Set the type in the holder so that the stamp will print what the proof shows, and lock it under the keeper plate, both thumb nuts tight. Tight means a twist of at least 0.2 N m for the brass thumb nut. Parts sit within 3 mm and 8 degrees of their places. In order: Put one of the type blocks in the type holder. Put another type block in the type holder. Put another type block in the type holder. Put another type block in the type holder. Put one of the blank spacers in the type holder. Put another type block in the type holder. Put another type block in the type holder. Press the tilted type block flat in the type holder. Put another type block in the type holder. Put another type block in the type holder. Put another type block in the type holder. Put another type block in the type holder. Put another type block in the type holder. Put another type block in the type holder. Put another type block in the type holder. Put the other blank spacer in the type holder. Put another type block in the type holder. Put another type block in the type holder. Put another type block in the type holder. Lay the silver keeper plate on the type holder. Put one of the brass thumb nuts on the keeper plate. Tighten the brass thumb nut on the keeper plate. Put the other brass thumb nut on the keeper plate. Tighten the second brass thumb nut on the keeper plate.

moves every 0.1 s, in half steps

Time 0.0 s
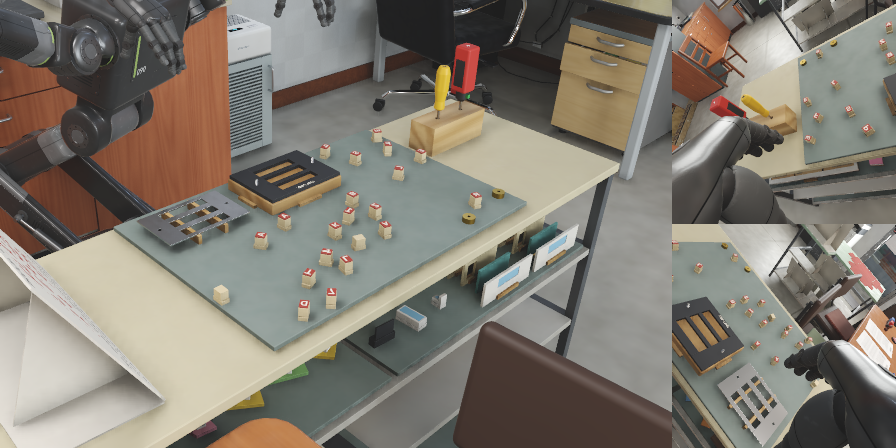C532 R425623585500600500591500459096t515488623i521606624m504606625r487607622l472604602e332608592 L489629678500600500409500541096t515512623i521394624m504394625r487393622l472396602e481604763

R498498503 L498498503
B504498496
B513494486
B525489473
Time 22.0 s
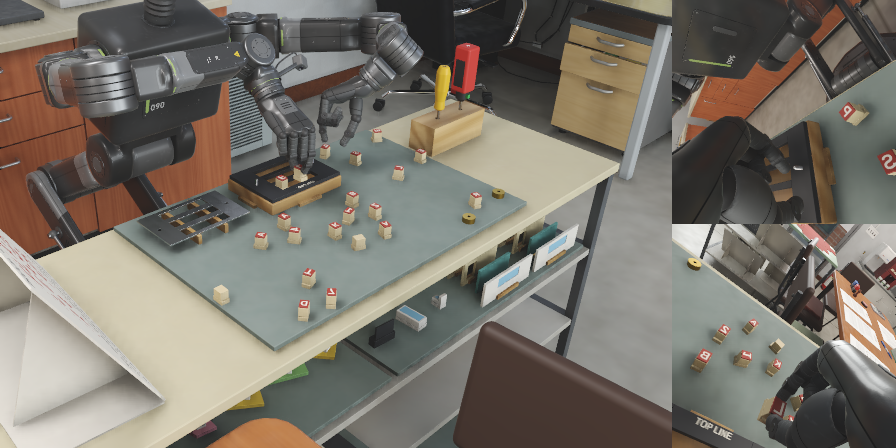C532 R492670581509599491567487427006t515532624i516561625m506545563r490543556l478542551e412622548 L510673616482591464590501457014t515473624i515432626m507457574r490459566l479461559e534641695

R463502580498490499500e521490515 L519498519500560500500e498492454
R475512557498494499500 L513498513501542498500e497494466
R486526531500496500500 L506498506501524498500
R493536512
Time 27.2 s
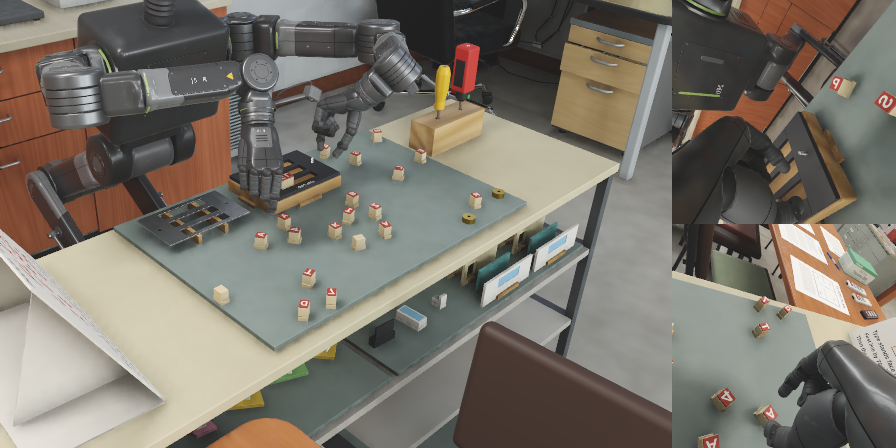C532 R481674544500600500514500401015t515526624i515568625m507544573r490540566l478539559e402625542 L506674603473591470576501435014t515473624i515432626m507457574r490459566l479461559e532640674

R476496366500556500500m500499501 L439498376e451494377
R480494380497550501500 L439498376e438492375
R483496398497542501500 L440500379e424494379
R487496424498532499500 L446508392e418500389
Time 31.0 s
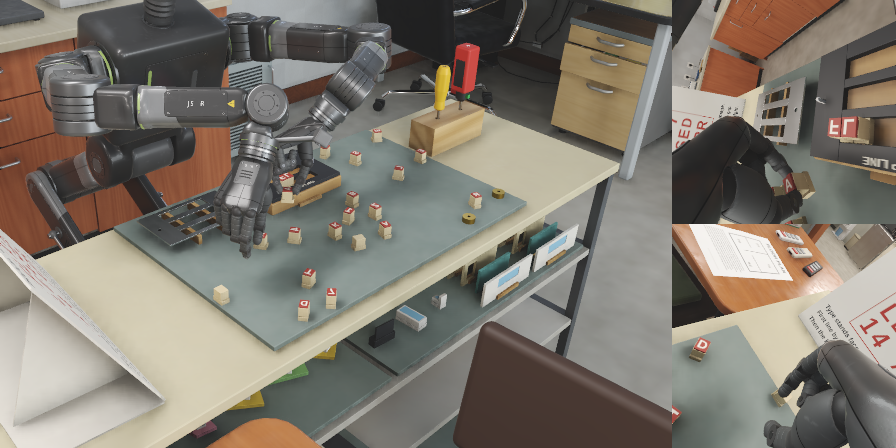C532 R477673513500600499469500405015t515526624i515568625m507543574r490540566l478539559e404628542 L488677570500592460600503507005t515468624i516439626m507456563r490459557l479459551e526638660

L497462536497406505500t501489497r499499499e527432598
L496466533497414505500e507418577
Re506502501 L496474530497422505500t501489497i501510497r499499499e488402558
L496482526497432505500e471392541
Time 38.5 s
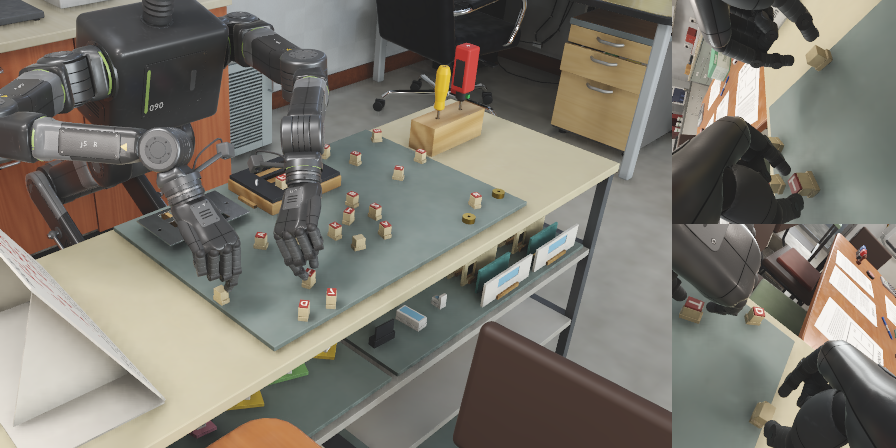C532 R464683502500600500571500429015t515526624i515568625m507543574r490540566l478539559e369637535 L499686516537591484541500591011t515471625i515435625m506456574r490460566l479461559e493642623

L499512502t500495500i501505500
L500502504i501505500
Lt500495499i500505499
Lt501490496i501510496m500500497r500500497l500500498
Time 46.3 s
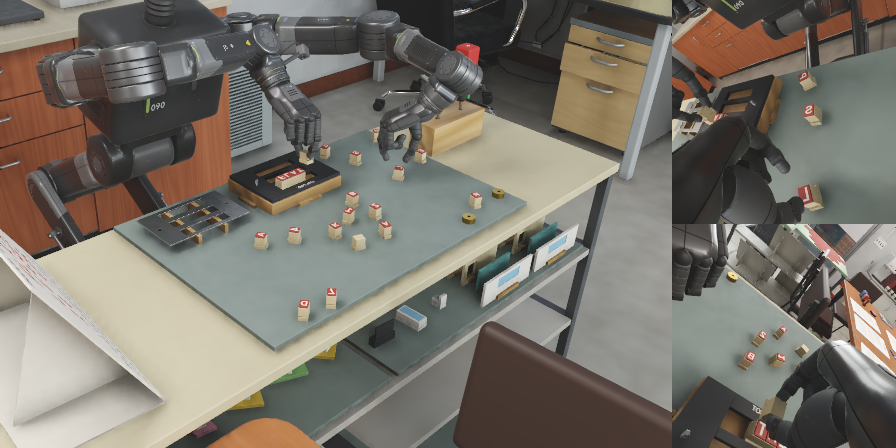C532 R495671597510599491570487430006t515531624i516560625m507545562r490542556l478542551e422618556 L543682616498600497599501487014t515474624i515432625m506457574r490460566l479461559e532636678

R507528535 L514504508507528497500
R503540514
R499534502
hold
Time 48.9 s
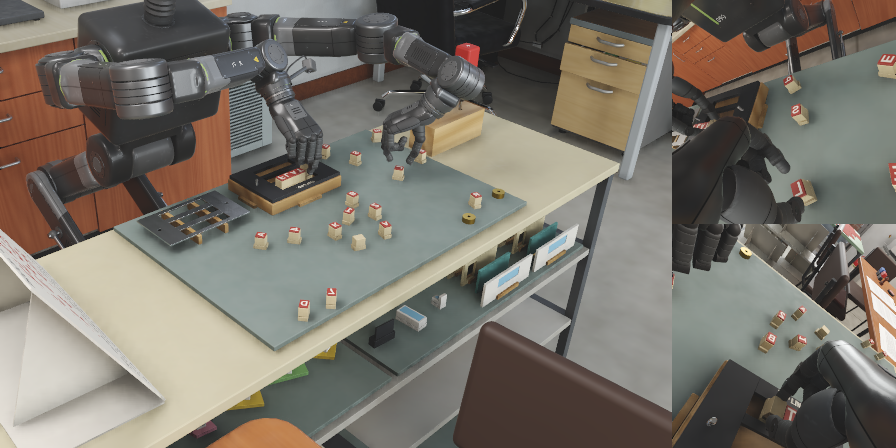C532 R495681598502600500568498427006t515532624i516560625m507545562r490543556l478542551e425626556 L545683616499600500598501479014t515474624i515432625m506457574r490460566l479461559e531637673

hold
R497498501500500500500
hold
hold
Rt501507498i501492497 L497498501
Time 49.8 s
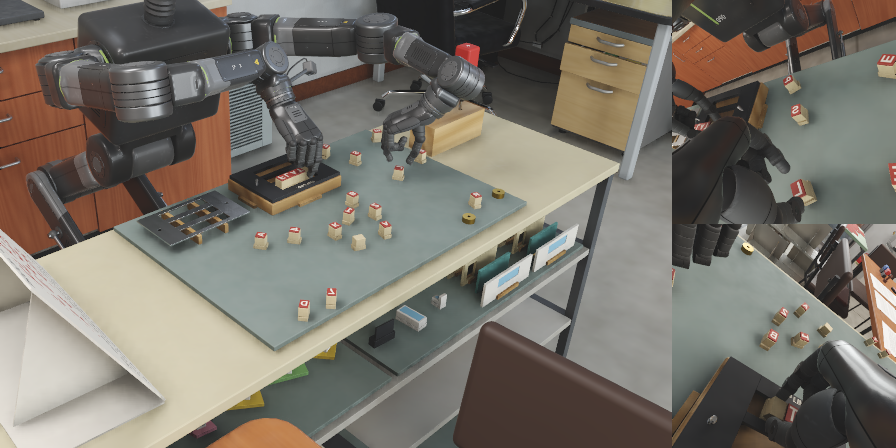C532 R495682598502600500568499427009t515530624i515562625m507545562r490543556l478542551e425626556 L545683616499600500598501479014t515474624i515432625m506457574r490460566l479461559e531637673

R497496501t501497500i500502500
R497490501t500496500i499505500m500499504r500499504l500498502
R497480501t500498500i500504500l501497503
R498466499i500503500m499499508r500497504l500498505e497480505
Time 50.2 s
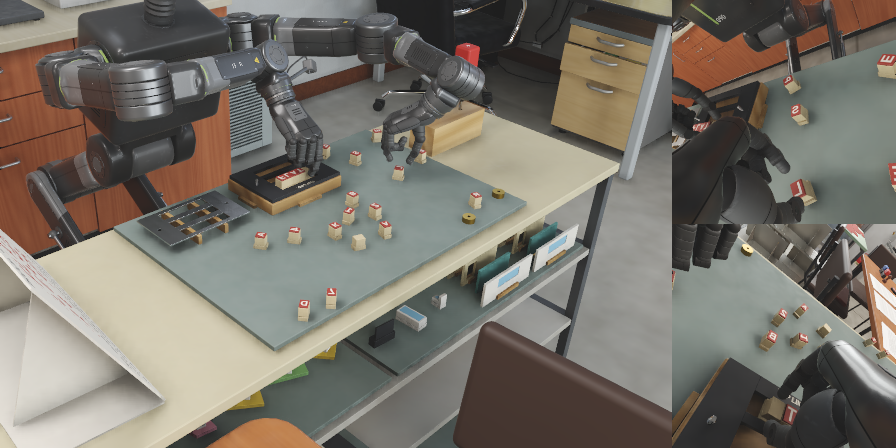C532 R495681598502600500568499427014t515526624i515567625m507544565r490542559l478540553e425626556 L545683616499600500598501479014t515474624i515432625m506457574r490460566l479461559e531637673

R499458495m499500505r500499505l500499504
R500466469501506498500r500499505l500500503
R504482439502514497500m500500502r500500504
R508494402503524495500m500499503l501500502
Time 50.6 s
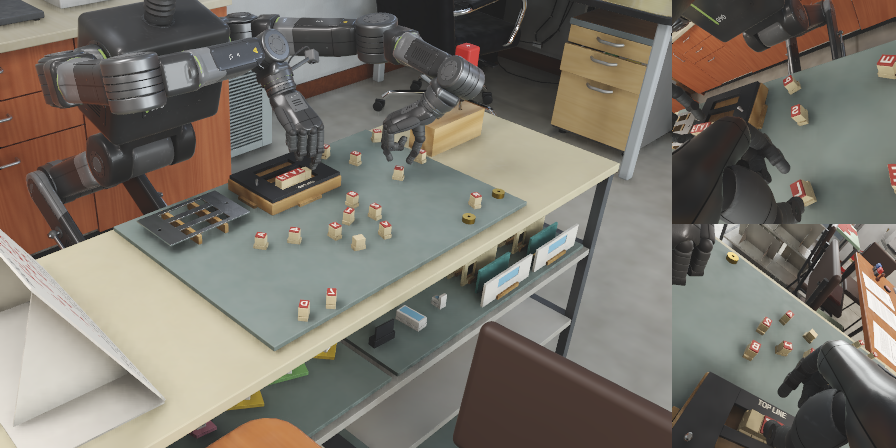C532 R496675592503600501565499424014t515526624i515568626m506543570r490540564l478539557e422623554 L545683616499600500598501479014t515474624i515432625m506457574r490460566l479461559e531637673

R510500375503530495500m500500502r500500502e460516466
R511510359504534493500m500500502e458522465
R513520356505534491500m500501502l500500501e464524471
R513522356503534490500
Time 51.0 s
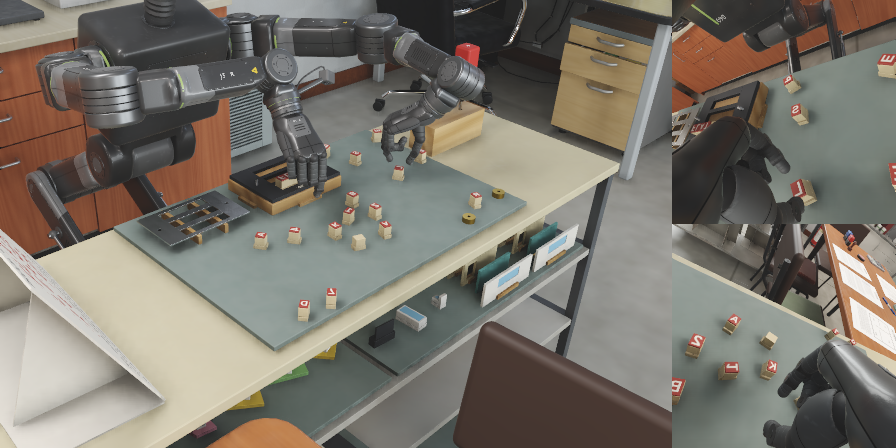C532 R500677565507600503546500411014t515526624i515568626m506543573r490540566l479539559e414627548 L545683616499600500598501479014t515474624i515432625m506457574r490460566l479461559e531637673

R513516356502536492500
R513514356502536492500
R514512354501536491500
R513510356499534490500e512518503
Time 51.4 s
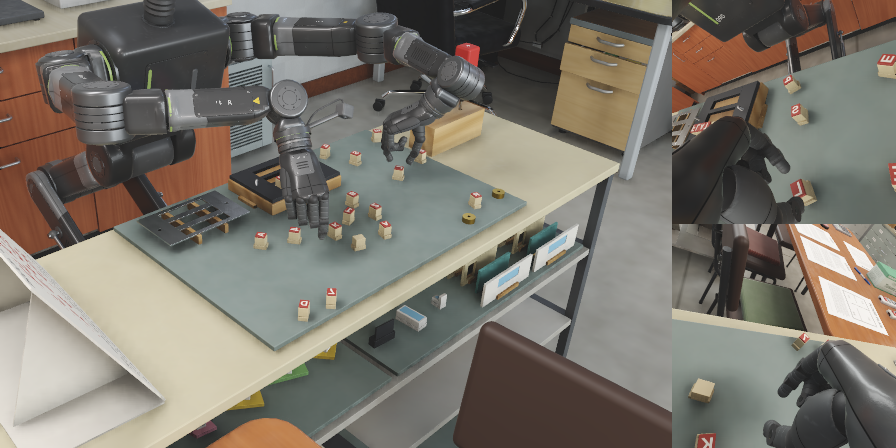C532 R504680536513599503523500403014t515526624i515568626m506543574r490540566l479539559e412633545 L545683616499600500598501479014t515474624i515432625m506457574r490460566l479461559e531637673

R514508358499534490500
R513504372499532490500
R512502392500528493500
R508502421499520495500
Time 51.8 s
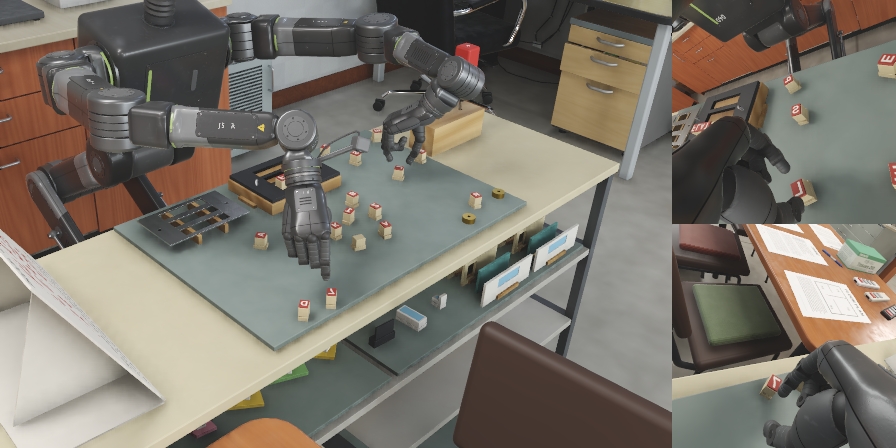C532 R507682509519598500501500400014t515526624i515568626m506543574r490540566l479539559e418636548 L545683616499600500598501479014t515474624i515432625m506457574r490460566l479461559e531637673

R505504449498512496500
R503502476498506496500
hold
hold
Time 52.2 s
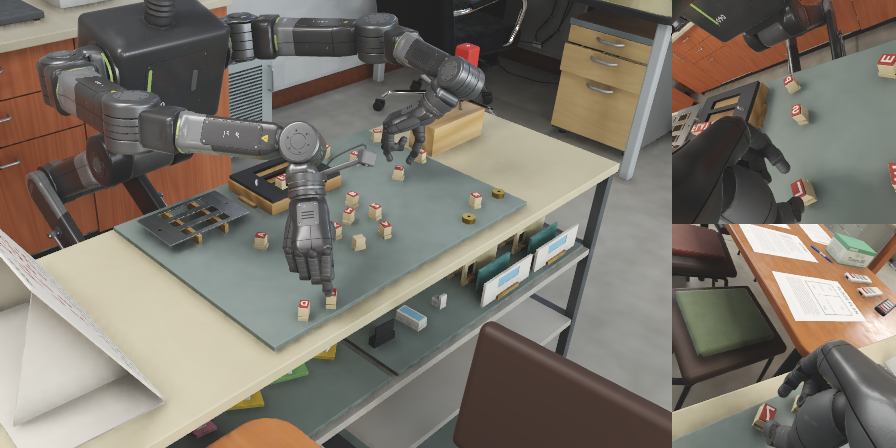C532 R508683502521598499495500400014t515526624i515568626m506543574r490540566l479539559e422638550 L545683616499600500598501479014t515474624i515432625m506457574r490460566l479461559e531637673

R496498502
hold
hold
R502514501t500504500i500495500
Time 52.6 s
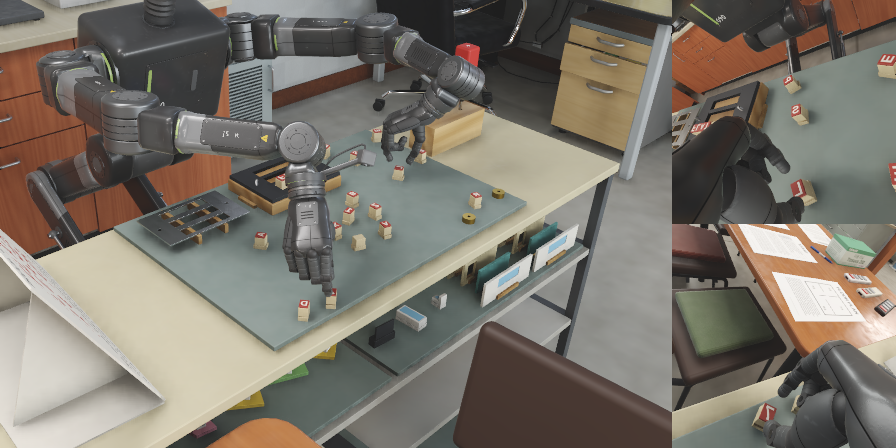C532 R508683502521598499495500400014t515526624i515568626m506543574r490540566l479539559e422638550 L545683616499600500598501479014t515474624i515432625m506457574r490460566l479461559e531637673

R506530501
R505528503t500504500i500494500
R499512502t499504500i500495500
R496502502
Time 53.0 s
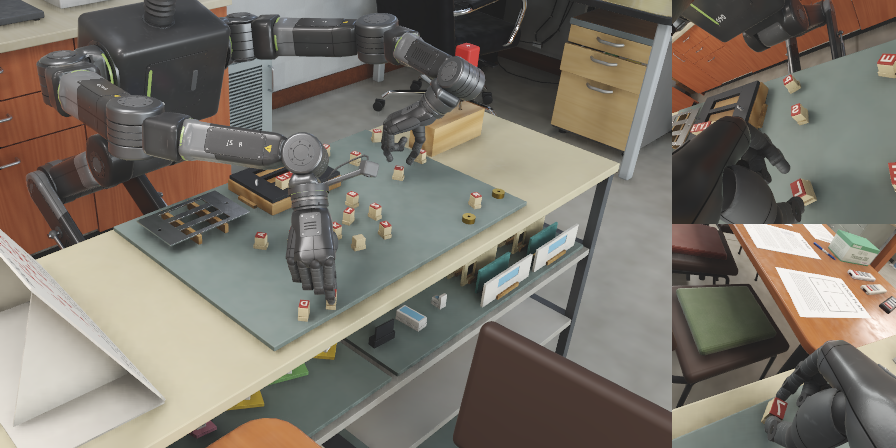C532 R509688502521598499495500400007t515530624i515562626m506543574r490540566l479539559e423641551 L545683616499600500598501479014t515474624i515432625m506457574r490460566l479461559e531637673

Rt500501500i500496499
Rt501507498i502491497m500500498r500500498l500501499
R497494501t502513496i503485495m500500497r500500497l501500497
R497472501500498500500t501516495i502486495m500500497l501501497
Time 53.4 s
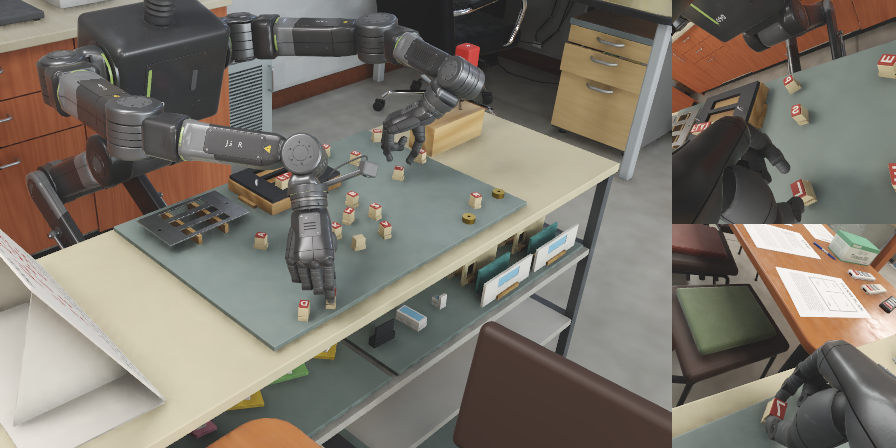C532 R509688502521598499495500400006t515531624i516560625m506544572r490540565l479539558e423641551 L545683616499600500598501479014t515474624i515432625m506457574r490460566l479461559e531637673

R498446503t501516495i502485495m500500497r500500497
R494444517500496500500m500500497r500500497l501500498e495468501
R493458538498492499500t502516495m500500497r500500497l500500498
R491478565497484501500m500500497r500500497l500500498
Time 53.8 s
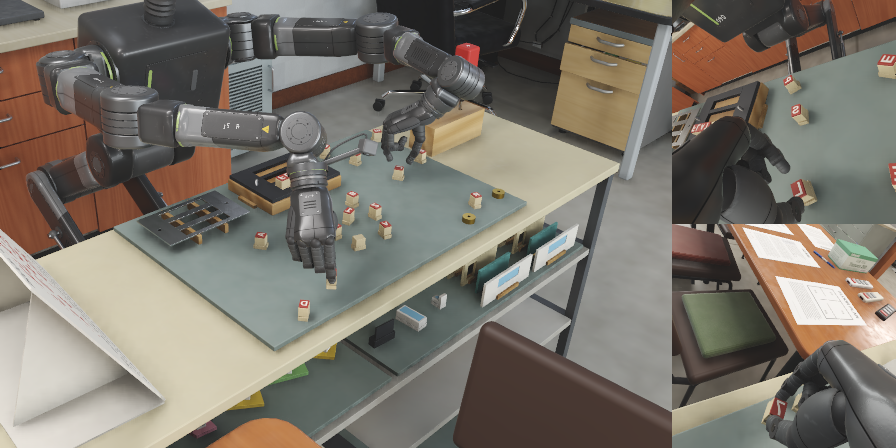C532 R509679506521598499499499400005t515532624i516560626m506544569r490540561l479540555e420635550 L545683616499600500598501479014t515474624i515432625m506457574r490460566l479461559e531637673

R489490592497478501500
R488496617496472500500m500500497r500501497l500501498
R485496632496470500500e465486484
R486496642496466500500t503516495m500500497l500501498e477484491
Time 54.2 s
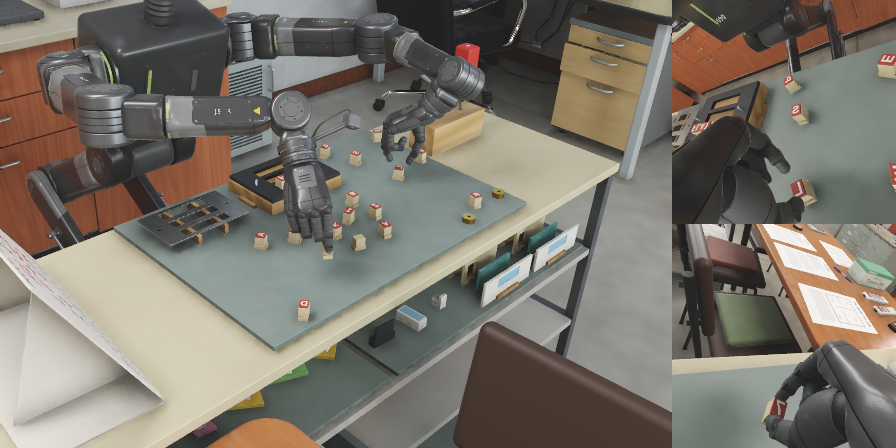C532 R506678527522598499516495401005t515532624i516560626m506544566r490541558l479541553e412632545 L544683616499600500598501479014t515474624i515432625m506457574r490460566l479461559e531637673

R485494643496466500500r499501498e486486496
R486492642497466498500e497490501
R486488639497466498500m500501499r500501499l500501499e506486506
R486480642497466498500e514484511
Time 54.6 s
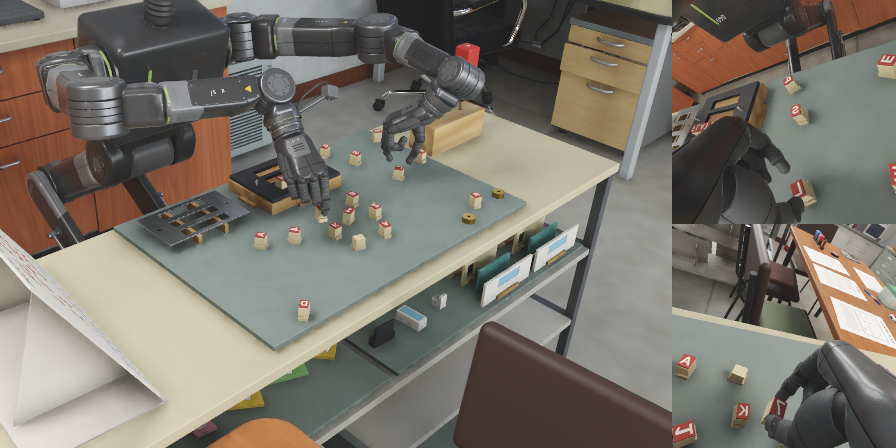C532 R503677555523597500538491408005t516532624i516560626m507544564r490542556l478541551e410629545 L544683616499600500598501479014t515474624i515432625m506457574r490460566l479461559e531637673

R486472642497466498500m500501499r500502499e522478518
R485470643497466498500e529478522
R487470637497466498500e534476528
R488482624497470498500e535484526
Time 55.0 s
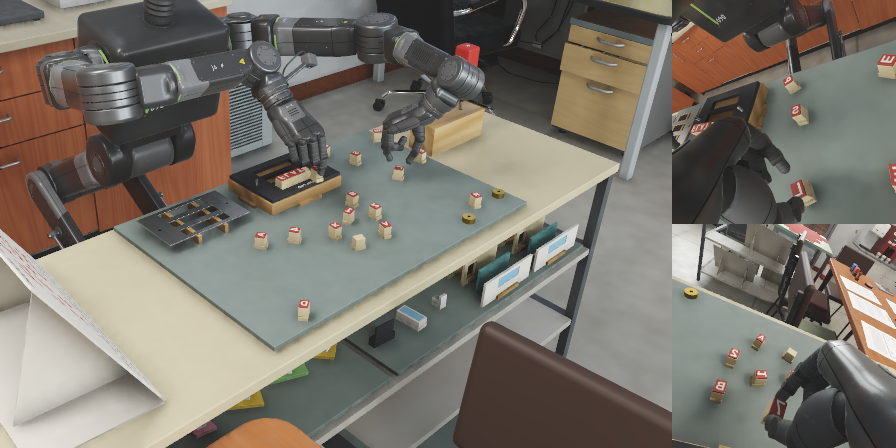C532 R500672584524597503558488420006t516532624i516560626m507545563r490543556l478542551e415624549 L544683616499600500598501479014t515474624i515432625m506457574r490460566l479461559e531637673

R489492606497474498500e534488525
R490506578498482499500
R492516551500488500500
R494530525
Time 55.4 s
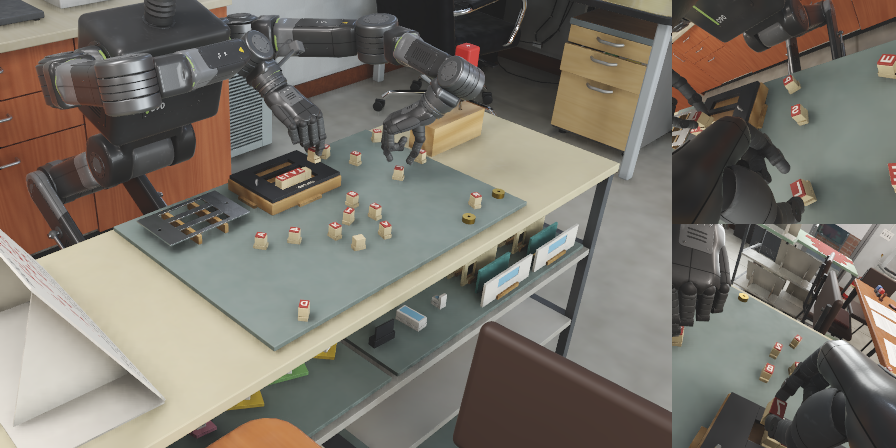C532 R499672600525597504568486428006t516532624i516560626m507545563r490543556l478542551e421623554 L545683616499600500598501479014t515474624i515432625m506457574r490460566l479461559e531637673

R498538508
R497526501501498498500
R497510501
hold
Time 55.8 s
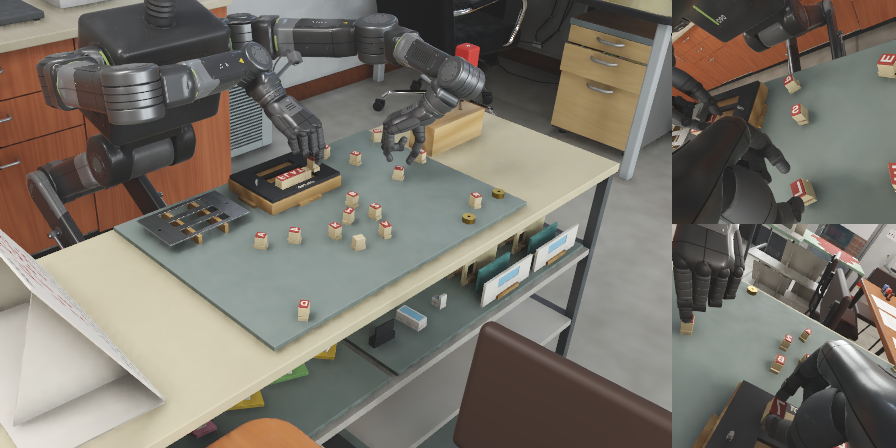C532 R499678602525597505570486430006t516532624i516560626m507545563r490543556l478542551e422627553 L545683616499600500598501479014t515474624i515432625m506457574r490460566l479461559e531637673

hold
hold
R495498497500502500500
R491498495
R490500494498504499500
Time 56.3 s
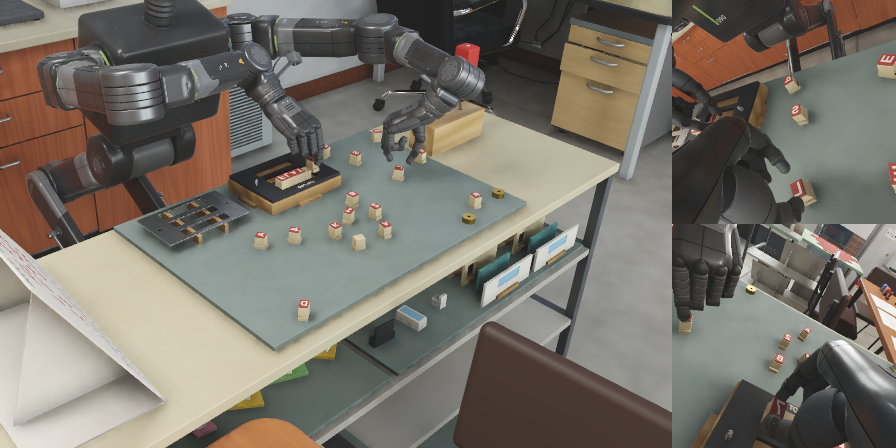C532 R498678601525597505569486429006t516532624i516560625m507545563r490543556l478542551e422627553 L545683616499600500598501479014t515474624i515432625m506457574r490460566l479461559e531637673

R491502495
R496504500
R497504501
R497506501
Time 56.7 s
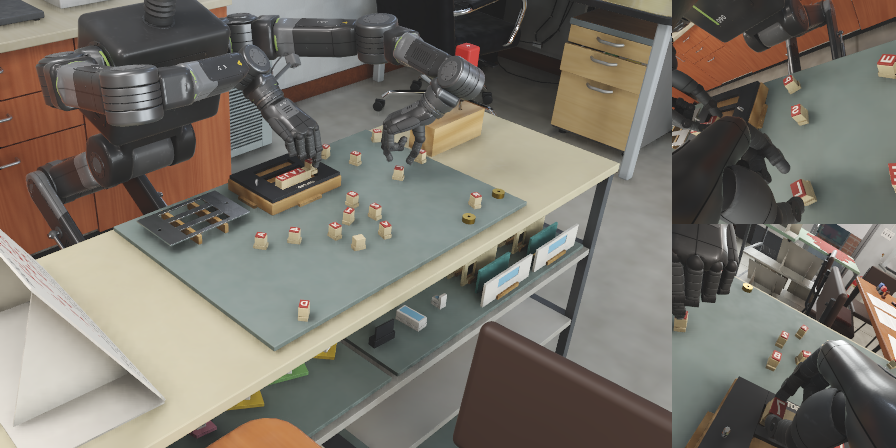C532 R497679601525597504568485429006t516532624i516560625m507545563r490543556l478542551e422627553 L545683616499600500598501479014t515474624i515432625m506457574r490460566l479461559e531637673

R495504501502500501500
R496500502505500503500
R500500500511500509500
R503502495517500515500e493506493
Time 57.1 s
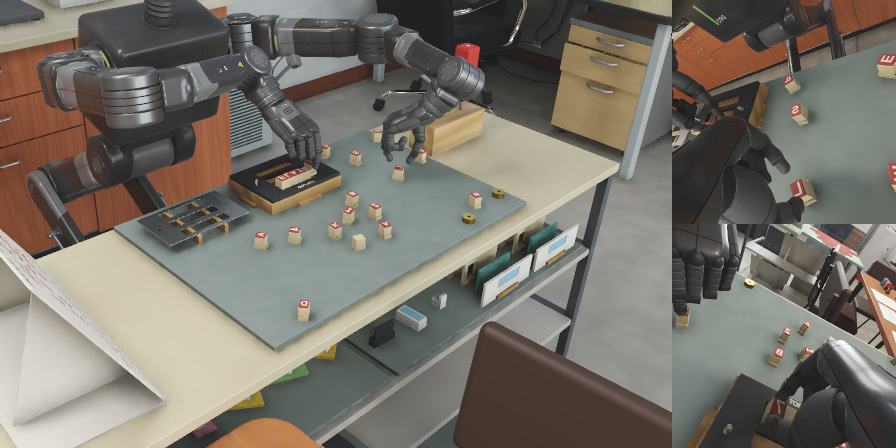C532 R497680601522597507569490428006t516532624i516560626m507545563r490543556l478542551e422628552 L545683616499600500598501479014t515474624i515432625m506457574r490460566l479461559e531637673

R504504493513500513500
R500506496507500507500
R498506499
R497498501498500499500t501514496
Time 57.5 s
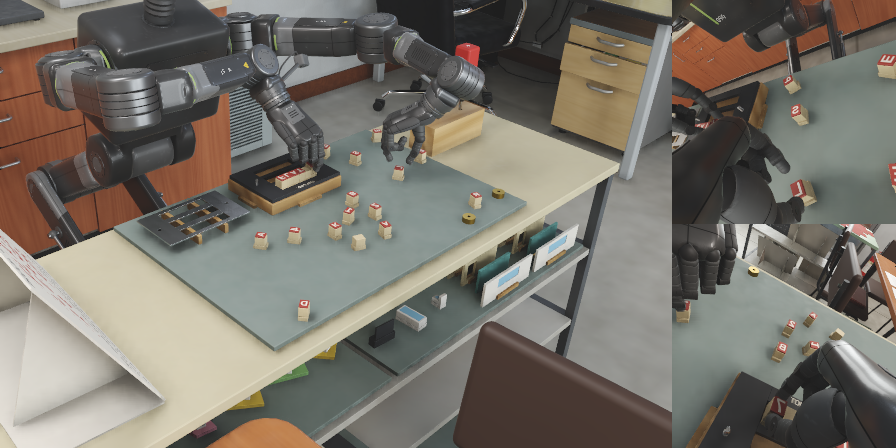C532 R498680600516598514569498428005t516532624i516561626m507545563r490543556l478542551e421629552 L544683616499600500598501479014t515474624i515432625m506457574r490460566l479461559e531637673

hold
hold
hold
hold
hold
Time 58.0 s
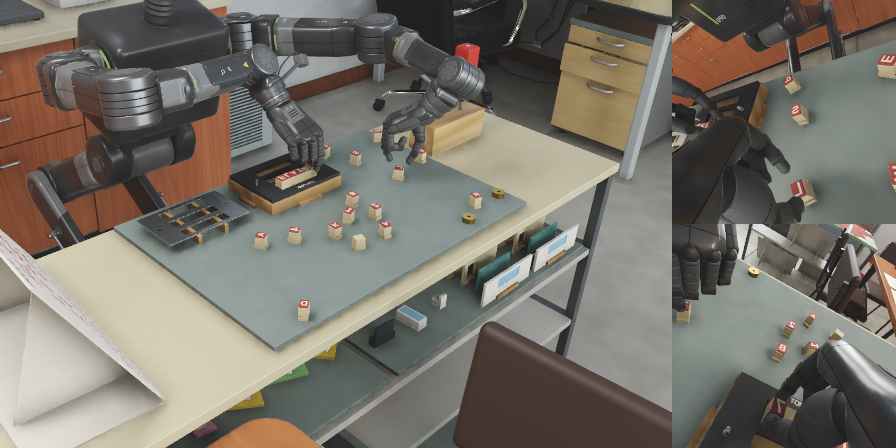C532 R498680601517598513569498428006t516532624i516561626m507545563r490543556l478542551e421628552 L545683616499600500598501479014t515474624i515432625m506457574r490460566l479461559e531637673

R497500501t501511497i502488496 L497514498500508500500t500498500i500502500
Rt500504499i500496499 L497530498500514500500t500496500i500504500
R497502501t500499500i500501500 L497528498
Rt500498500i500501500 L498512499t500497500i500504500
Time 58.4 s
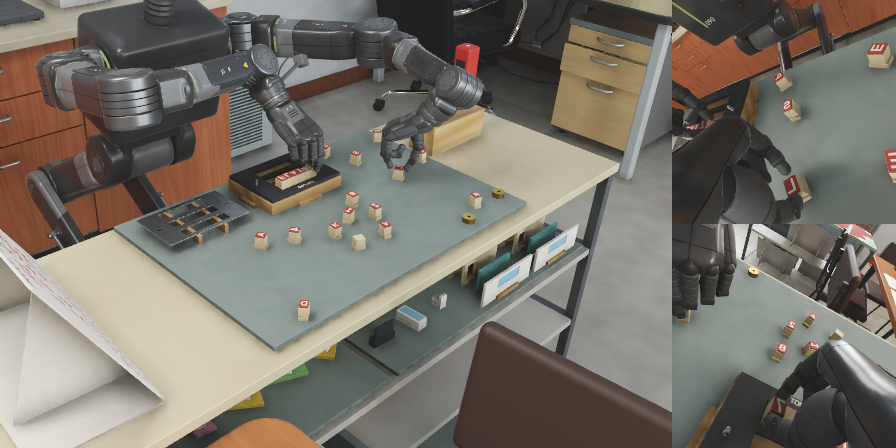C532 R498680601517598513569497428007t516532624i516562626m507545563r490543556l478542551e421628552 L544687615499600500596501473010t515471624i516435625m506457574r490460566l479461559e531639671

Rt500498500i500501500 L497502501t500497500i500504500
R497496501t500497500i500501500 Li500504500
R497488501t500495500i500506499m500500502r500499501l500499501 Lt500499500
R497480501t499496500i499505499m500501504r500499502 L497492501t500496499i500505498m500500499
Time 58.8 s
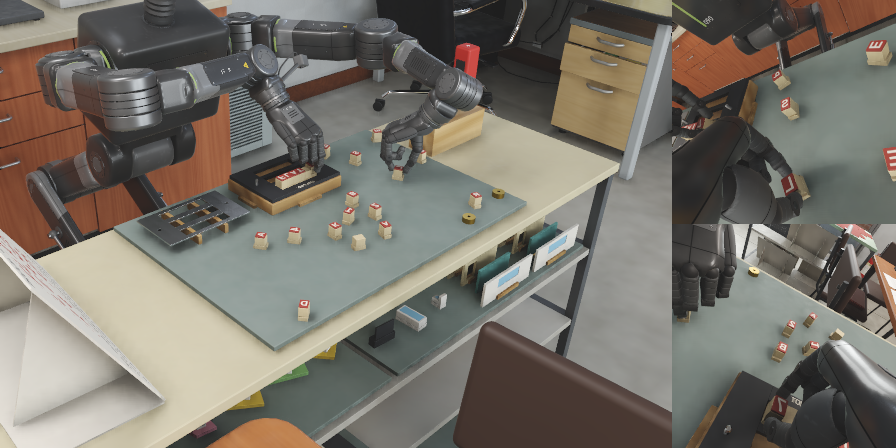C532 R498680601517598513569497428012t516528624i516565626m507545563r490543556l478542551e421628552 L544688615499600500596501473007t515470624i516438626m506457574r490460566l479461559e531639671

R498466499t499498500m500500505r500498506l501498505 L497470501t501490497i501510496m500500497r500500497l500500498
R496460495i499501500m500500506r500499504l501499503 L496448500t501485495i502514495e493464489
R487472476499492502500r500499506l501499506 L488444497500490500500m500500497r500500497l501500497e494460499
R477492449497484505500i500499500r500499505 L475456494500476500500m500500497r500500497e502472513
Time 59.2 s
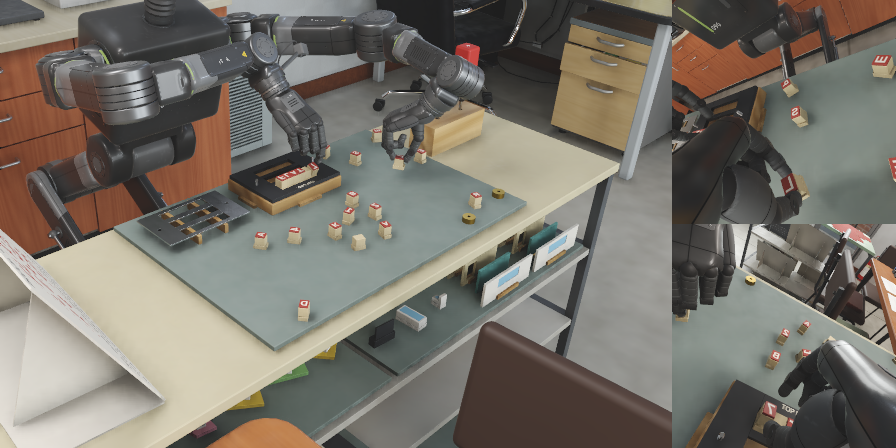C532 R497674599516598512570497429016t515526624i515569625m507545570r490541561l479540555e419625551 L544680615499600500597501475005t515468624i516439625m506456571r490460563l479461557e530634671

R467504416494474506500m500500502l500499504 L460478489501458503500m500500497l501499498e508492540
R460502393493468507500 L447488484501440503500m500500497r500500497l500500498e514498558
R455498379490462508500m500500502r500500501 L430480481500422504500e515494579
R451498377490460508500 L419464479497412505500m500500497r500499497l500500498e511486593
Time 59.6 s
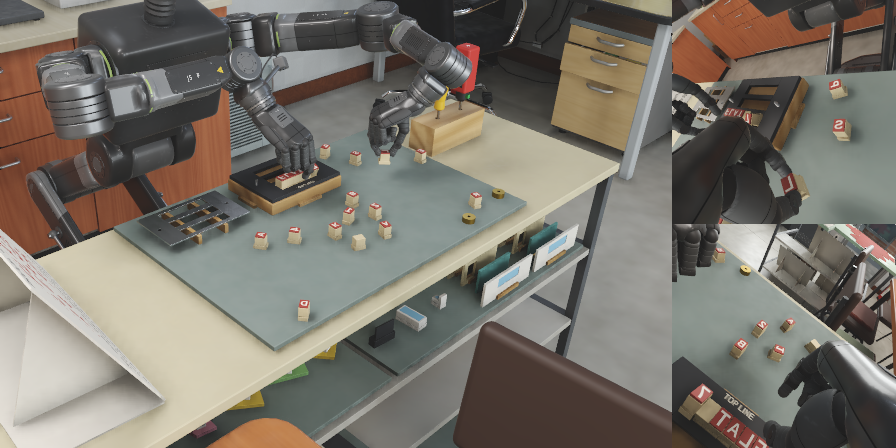C532 R490675579508599510584498445016t515526624i515568625m507545572r490540565l478539559e400629541 L534677612498600500599502514005t515468623i516439625m506456568r490460560l479460554e532632682

R449510375489460507500m500499501 L416460480497406505500e506482595
R452522379489462507500m500499501 L416466480497406505500m500500497r500499497l500499498e499478586
R457532390490464505500 L417480478495406504500e494476576
R464534405491470504500m499499501 L417490478493408503500m500499498r500499498l500499498e487464564
